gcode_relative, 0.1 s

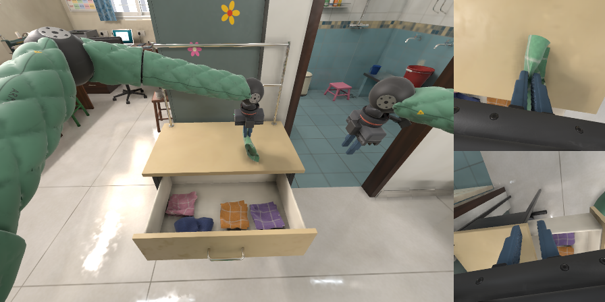R 645 -421 972, 20 1 -98, -98 -3 -20, 25. L 806 -90 918, 20 -2 -98, 3 -100 3, 7. Base. Head 0 39. Camera 148 -5 1366, 77 0 -64, 0 -100 0

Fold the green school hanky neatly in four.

T2 G91 G1 X-7.8 Y4.1 Z5.6 A-0.6 B-0.1 C-0.2 S6.5
